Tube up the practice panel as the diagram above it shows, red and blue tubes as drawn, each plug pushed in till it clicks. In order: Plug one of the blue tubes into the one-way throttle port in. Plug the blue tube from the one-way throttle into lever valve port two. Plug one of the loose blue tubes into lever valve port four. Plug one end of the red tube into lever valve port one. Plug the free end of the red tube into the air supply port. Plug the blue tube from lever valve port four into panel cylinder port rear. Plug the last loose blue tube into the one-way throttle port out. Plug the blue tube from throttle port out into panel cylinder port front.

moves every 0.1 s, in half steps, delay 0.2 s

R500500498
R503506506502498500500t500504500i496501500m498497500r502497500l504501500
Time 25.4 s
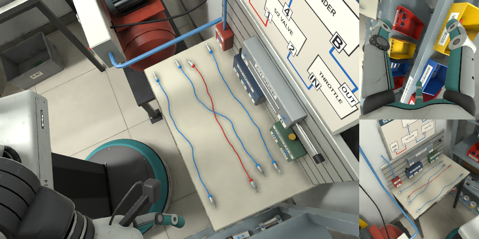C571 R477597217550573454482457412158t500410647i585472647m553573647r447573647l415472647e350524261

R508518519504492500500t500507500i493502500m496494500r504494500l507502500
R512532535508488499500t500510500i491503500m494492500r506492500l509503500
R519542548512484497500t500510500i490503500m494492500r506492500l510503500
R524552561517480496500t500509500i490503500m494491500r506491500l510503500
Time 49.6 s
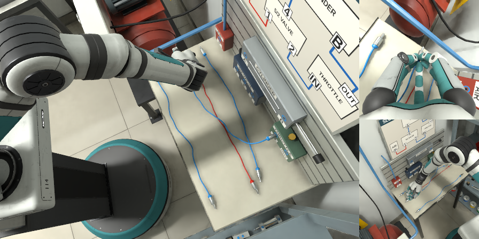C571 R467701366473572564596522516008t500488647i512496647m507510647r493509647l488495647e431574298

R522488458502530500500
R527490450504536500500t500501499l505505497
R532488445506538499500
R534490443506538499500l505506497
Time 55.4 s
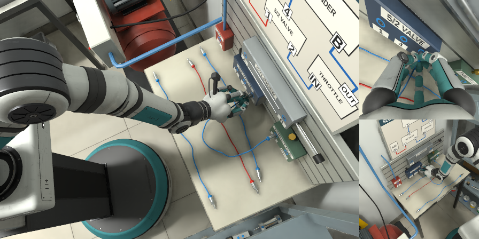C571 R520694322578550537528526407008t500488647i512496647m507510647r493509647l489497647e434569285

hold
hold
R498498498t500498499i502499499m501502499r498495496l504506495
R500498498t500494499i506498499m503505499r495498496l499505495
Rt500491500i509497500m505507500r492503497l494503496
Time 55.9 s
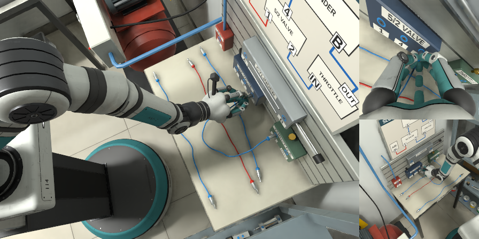C571 R520694322579549537528526408008t500488647i512496647m508510647r494509647l490496647e434569285

R496496496t500489500i511497500m506509500r489507498l489502496
R487492493r489508499l489501498
R477484488t500496500r490507500l489500499
R467472485r494506501l491499501
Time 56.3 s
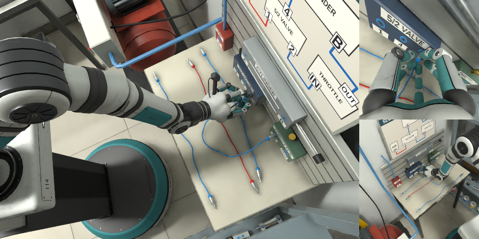C571 R520694322579549538528526408025t500478646i520493646m513517646r488514644l483496643e434569285

R461462486500498500500r501503502l496497503
R459472504500490502500r504502502l500496503
R465488529500482502500t500502500i499500500m499499500r501505502l497495503
R465502549498474504500t500504500i496501500m498497500r502501501l500497501
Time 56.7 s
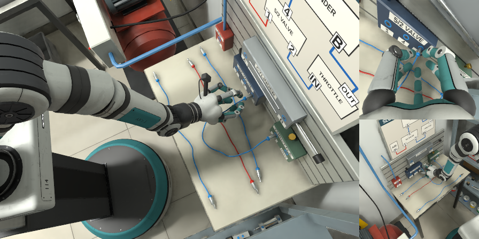C571 R513689319578549539529526408036t500475647i524493646m514520646r482520645l474495644e430563283

R464508561497468506500t500506500i494502500m497495500r503498501l503500501
R463514565495464508500t500505500i492503500r505493500l508502500
R465520567495462508500t500506500i495501500m497495500r506491500l510503500
R465526567495462506500t500505500i495501500m497496500r507490500l511503500
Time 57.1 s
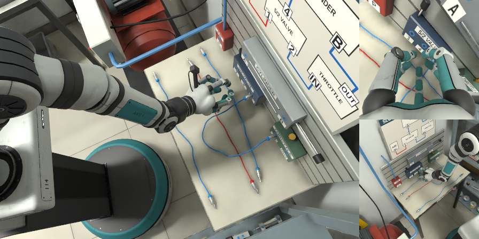C571 R505690331567553552546526415029t500480647i520494646m513517647r485521647l475492646e428561285

R469530567495464506500t500505500i495501500m497496500r506491500l511503500
R471532567498462504500t500505500m497496500r503496500l505502500
R471534565500462502500t500504500i496502500m497496500r503497500l505502500
R474534562500464502500t500505497i494502496m495494496r505494496l506502496
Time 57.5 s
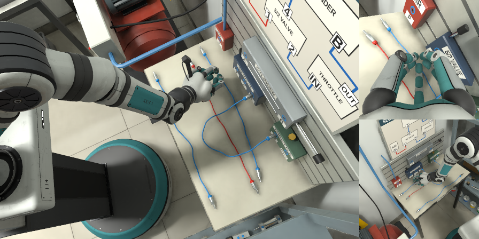C571 R497696346549558566566524429013t500486647i514495647m510513647r492511647l486495647e430565289

R476532558502468500500t500501500i499501500m499499500r501498500l502500500
R481526548502474500500i499500500m499499500l501500500
R484520537502480500500
R490510523502486500500
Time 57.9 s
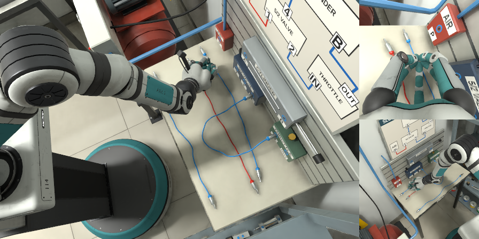C571 R491704360531558576582525448008t500488646i512496646m507510646r493509647l489496647e433574293

R493506511500492500500r501499499
hold
R496498500500498500500
hold
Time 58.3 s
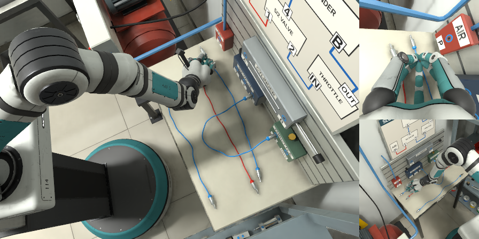C571 R490706365524558578586525455008t500488647i512496647m507510647r493510647l488496647e434578296

hold
hold
R514506518
R528514537
R534520544
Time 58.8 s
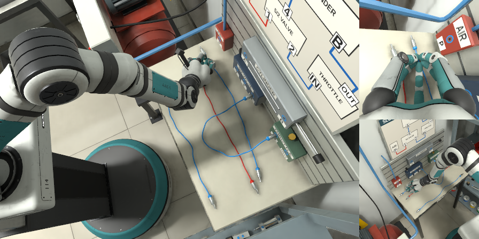C571 R489706365523558578586525456008t500488647i512496647m507510647r493510647l488496647e434579296

R529520535
R518520522
R507520507
R494512495
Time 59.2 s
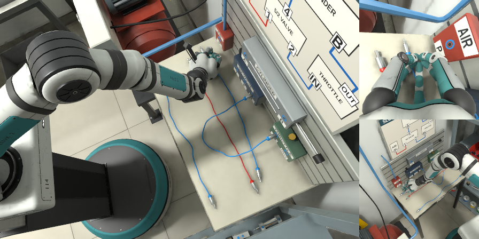C571 R496711373523558578586525456008t500488647i512496647m507510647r493510647l488496647e435587299

R485502490
R479502488l500501500
R479502490
R481502490
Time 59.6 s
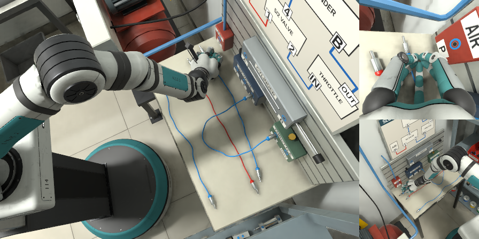C571 R496713374523558578586525456008t500488647i512496647m508510647r494510647l490496647e436589300

R485498492
R489486493r499498499
R492472495t500499499i500500499m500501499r498500499l497500499
R495466489502492500500t500498499i501500499r498501499l497500499
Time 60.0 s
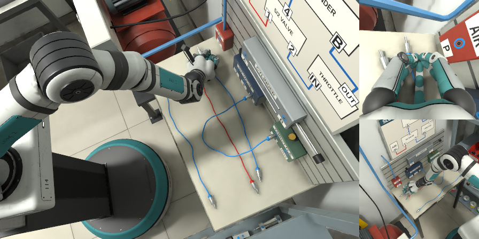C571 R493713373523558578586525456008t500488647i512496647m508510647r494510647l490496647e435587300

R495466485500482500500t500500499i500500499r500501500l499500500
R498474482496474500500t500497500i503499500m502503500r498503500l497499500
R497480486492468501500t500498500m501502500r499502500
R499488490488466503500t500494500i505498500m503504500r497504500l495498500
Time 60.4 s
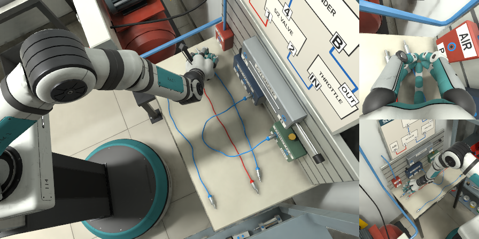C571 R491708371518558580589525461011t500487646i513496646m508511646r492511646l487496646e435583298

R501490492486466501500t500494500i506498500m503505500r497505500l495498500
R499492492486466501500m503504500
R499492492488466499500
R501494492488468499500
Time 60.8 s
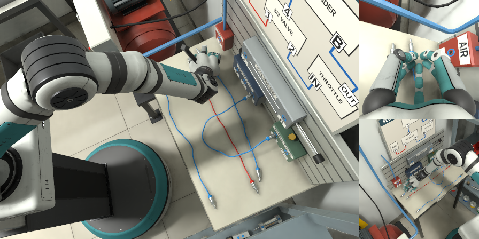C571 R491705369499564577595523481019t500482646i517494646m510514646r490514646l483495646e436583295

R501496494490470499500
R499496494494474499500
R499496494496480498500
R498498496498488498500
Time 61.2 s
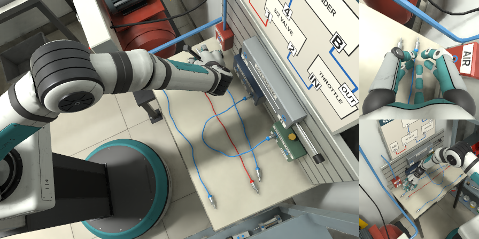C571 R491704368482570569598522503025t500479646i520493646m512517646r488517646l481494646e437586295

R498498498498492500500
hold
hold
hold
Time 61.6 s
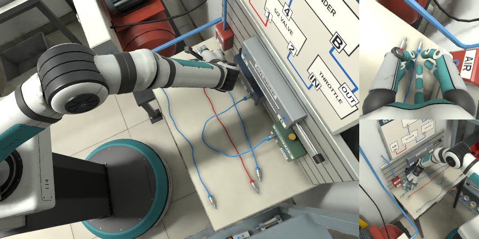C571 R491704367476572565597521513025t500479646i520493646m512517646r488517646l481494646e438589295

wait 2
R496506516502498500500
R493514533502494500500
R488522539
R487524533
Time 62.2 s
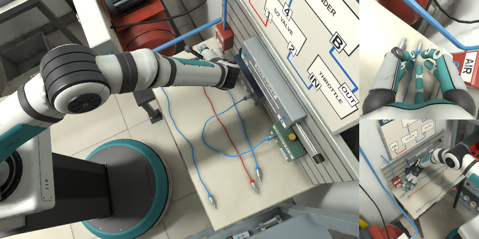C571 R490706369474572565597522514025t500479646i520493646m512517646r488517646l481494646e438590296

R488524521
R493522511
R497514506
R498508500t500501500i499501500m499499500r500499500l501500500
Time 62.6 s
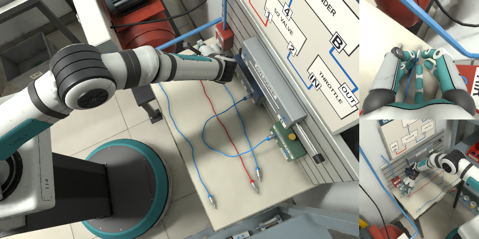C571 R488711376473572564596522516025t500479646i520493646m512517646r488517646l481494646e438597300

R498504498t500505500i496502500m497496500r502496500l504501500
R498506498t500508500i493503500
Rt500505500i496501500m497496500r501497501l503502501
Rt500505500i495501500m497496500r501497501l502502501
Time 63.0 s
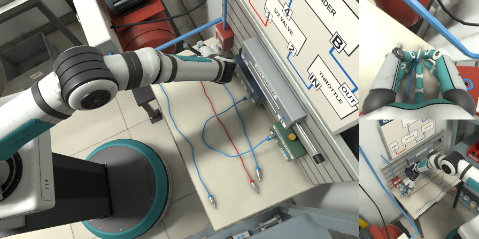C571 R488713376473572564596522516020t500482647i518494646m511515647r491514646l484494646e438599300

R496498498t500503500i495501500m497496500r501497501l502502501
R496494498t500502499i497501498m498498498r500499499l501502499
R498488498t500508496i490504494m494491494r505491495l509504495
R498482498t500513493i484505489m490486489r510485489l517507489
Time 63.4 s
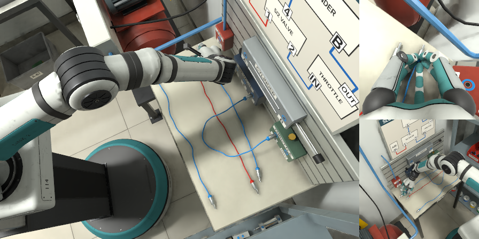C571 R488714376473572564596522516010t500487647i513496647m508511647r493511647l488495647e438599300

R498472498t500513493i483505490m490485490r510484489l517507489
R498464498t500499501i501500502m501501502r498502501l497500501
R498456498t500501500i499500500m499499500r501498499l502501499
R498456498t500503498i495501497m497496497r503495497l505502497
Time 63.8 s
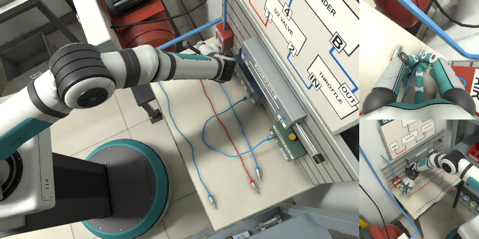C571 R488710376474572564596521516003t500491645i509497644m505507644r494509645l490497645e437597300

R498466498t500500501i500500501m500500501r501498501l502501501
R498478498t500503498i496501498m498497498r502497498l503502498
Rt500506497i492503496m495493496r504493496l508503496
Rt500500499i499500500m500499500r501498500l502501500
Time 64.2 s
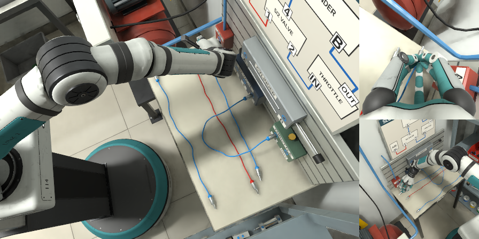C571 R488702376474572564596521516008t500489647i511496646m507509647r493511647l488495647e436590300

Rt500499500l501501500
Rr501498500
Rt500501500r501497499l503502499
Rl503503499
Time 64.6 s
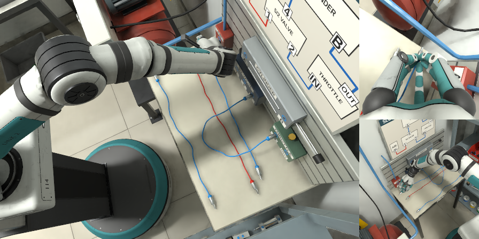C571 R488701376473572564596522516009t500488647i511496647m507509647r493511648l488495648e436589299

Rr501496499
Rr501496498
R498496496l504503498
R499494486500508500500r502495497
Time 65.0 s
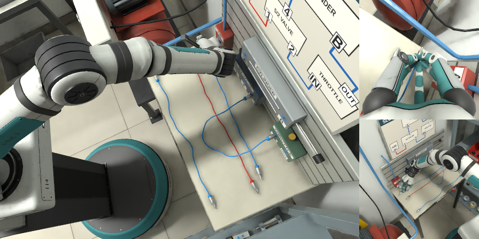C571 R488701376473572564596522516008t500488647i512496647m507509647r493511648l488495648e436589299

R501492474500516500500l504504497
R500490460500522500500
R501490450502528500500l504504497
R502488444504532500500r501494497l504504497
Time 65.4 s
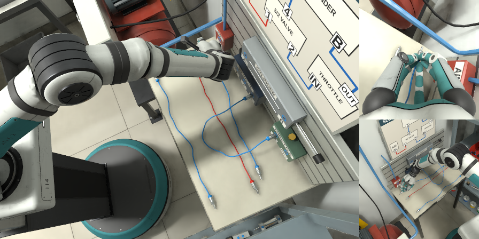C571 R488701373478572566597522508008t500488647i512496647m507509647r493510647l489496648e436586298

R502488444506534501500
R503488446506536501500
R505490448506536499500r501494497l504505497
R505490452508534499500l505505497
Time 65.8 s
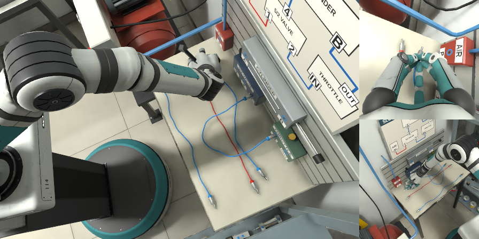C571 R490699362495569572596522485008t500488647i512496647m507509647r493510647l489496647e435576292

R504490456510534499500
R504492460510536499500l505505496
R506492462508536497500
R505494466508534497500r501493496
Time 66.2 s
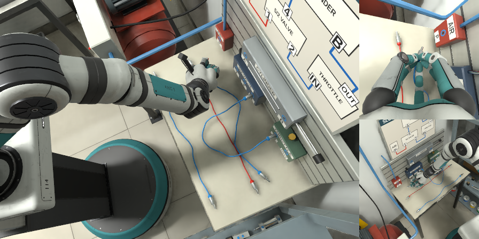C571 R492697352515565575590523462008t500488647i512496647m507509647r493510647l489496647e433569287

R507494471508534497500l505506496
R507494471509536495500
R507494473509536495500
R509494475507536495500r501493497
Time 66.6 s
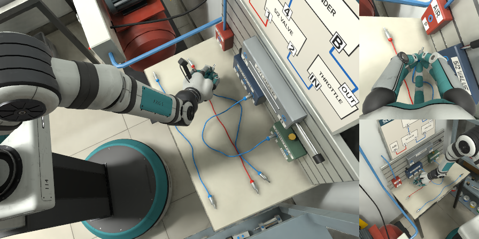C571 R494696345535560572577525442007t500488647i512496647m507509647r494509646l489496646e432566285

R511494475507536495500
R511494475507536495500
R513494475505536494500l506507497
R516494478502536496500
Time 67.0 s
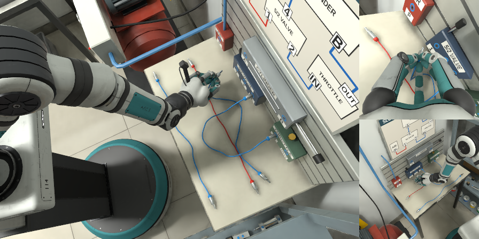C571 R497695340555555563561526425007t500488647i512496647m507509647r494509646l489496646e430565287

R518494478502536496500
R520494478502534496500r501492497
R524494478502530496500
R528494483500524498500
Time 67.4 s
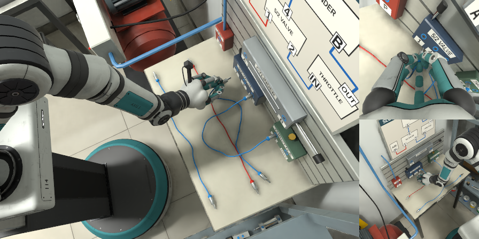C571 R501694335571552548540526412008t500488647i512496647m507509647r494510647l489497647e428565291

R529496487500518500500
R523496490500510500500
R513496493r501491496
R504496496l506506495
